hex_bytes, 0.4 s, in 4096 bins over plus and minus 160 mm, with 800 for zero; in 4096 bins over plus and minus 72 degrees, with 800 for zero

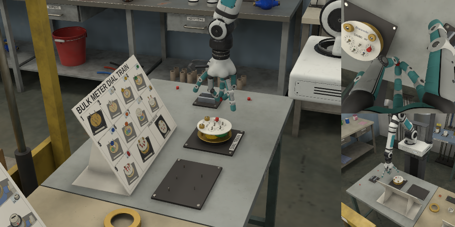R 147 739 1492, 0 100 1, 79 0 62, 8, tips 0 -11 147, 96 -31 142, 7 9 147, -8 11 147, -96 -31 142. Base. Camera 852, -2 47 88, 100 4 0

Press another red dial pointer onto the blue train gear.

4C859986E8047F9895FFF800800800800800800800800800800800800800800800800800800
